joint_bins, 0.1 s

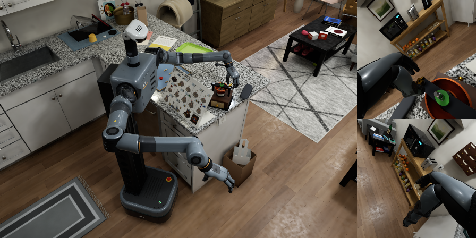R joints 52 93 -52 98 86 -51 20, 628 -445 398, 0 0 -100, 100 7 0, 96, tips 16 -13 122, 29 106 123, 6 107 124, -18 107 121. L joints 11 53 7 75 81 -72 -49, 541 526 190, 0 -5 -100, -83 55 -3, 45, tips 17 -16 124, 26 -78 124, 6 -77 124, -13 -40 67. Torso joints 924. Base. Camera 686 -1133 1494, -23 66 -71, 95 30 -2

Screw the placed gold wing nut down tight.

128 127 128 128 127 128 129 255 128 128 128 128 128 128 128 128 128 128 128 128 135 128 125 120 127 128 125 122 128 128 128 128 128 128 128 128 128 128 128 128 128 128 128 128
